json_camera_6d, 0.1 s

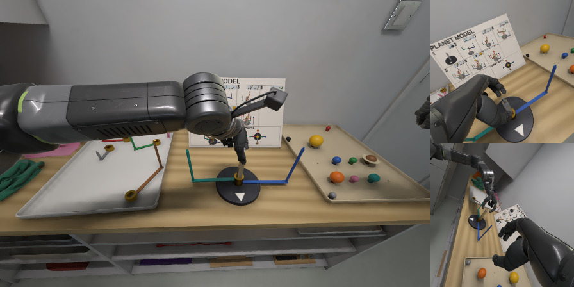R 431 -29 269, -31 66 68, -86 -51 11, 42, tips 15 18 124, 24 75 125, 6 75 125, -10 40 66, -21 39 60. L 77 25 401, 33 77 55, -13 62 -78, 42, tips 15 -18 124, 24 -76 126, 6 -76 125, -10 -40 66, -21 -40 59. Base. Head -6 20. Camera 1175, 3 -79 -61
{"right": {"position": [0.431, -0.029, 0.269], "rotation": [-0.414, 0.551, -0.725, -0.856, -0.506, 0.105], "gripper": 0.042, "thumb": [0.015, 0.018, 0.124], "index": [0.024, 0.075, 0.125], "middle": [0.006, 0.075, 0.125], "ring": [-0.010, 0.040, 0.066], "little": [-0.021, 0.039, 0.060]}, "left": {"position": [0.077, 0.025, 0.401], "rotation": [0.935, -0.184, -0.305, -0.132, 0.615, -0.777], "gripper": 0.042, "thumb": [0.015, -0.018, 0.124], "index": [0.024, -0.076, 0.126], "middle": [0.006, -0.076, 0.125], "ring": [-0.010, -0.040, 0.066], "little": [-0.021, -0.040, 0.059]}, "base": [0.000, 0.000, 0.000], "head": [-0.098, 0.352]}

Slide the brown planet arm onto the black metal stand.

{"right": {"position": [0.432, -0.029, 0.270], "rotation": [-0.414, 0.551, -0.725, -0.856, -0.506, 0.105], "gripper": 0.042, "thumb": [0.015, 0.018, 0.124], "index": [0.024, 0.075, 0.125], "middle": [0.006, 0.075, 0.125], "ring": [-0.010, 0.040, 0.067], "little": [-0.021, 0.039, 0.060]}, "left": {"position": [0.062, -0.013, 0.370], "rotation": [0.943, -0.216, -0.254, -0.069, 0.618, -0.783], "gripper": 0.043, "thumb": [0.015, -0.019, 0.124], "index": [0.024, -0.075, 0.126], "middle": [0.005, -0.076, 0.125], "ring": [-0.010, -0.040, 0.066], "little": [-0.022, -0.040, 0.058]}, "base": [0.000, 0.000, -0.001], "head": [-0.099, 0.352]}
